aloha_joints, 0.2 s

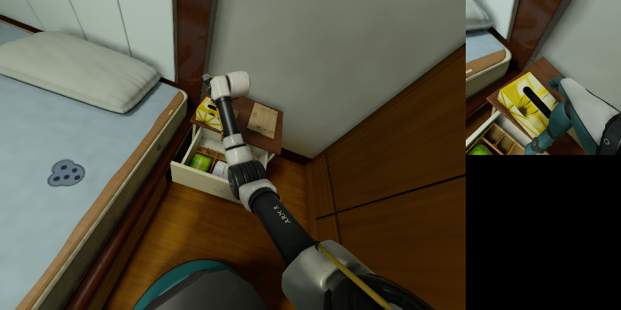R joints 75 15 65 -1 -77 25, 768 -403 291, 3 6 -100, 85 -52 -1, 96, tips 15 -26 115, 21 120 115, 4 120 117, -13 121 113, -28 116 93. Torso joints 20. Base. Head -33 31. Camera 301 -53 766, 37 -47 -80, -48 -84 27
[1.314, 0.269, 1.136, -0.013, -1.343, 0.435, 1.00, 0.015, -0.026, 0.115, 0.021, 0.120, 0.115, 0.004, 0.120, 0.117, -0.013, 0.121, 0.113, -0.028, 0.116, 0.093, 0.020, 0.000, 0.000, 0.000, -0.583, 0.546]

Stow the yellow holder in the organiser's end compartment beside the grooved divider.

[1.405, 0.223, 0.956, -0.186, -1.311, 0.591, 1.00, 0.015, -0.026, 0.115, 0.021, 0.120, 0.115, 0.004, 0.120, 0.117, -0.013, 0.121, 0.113, -0.029, 0.118, 0.092, 0.020, 0.000, 0.000, 0.000, -0.582, 0.546]
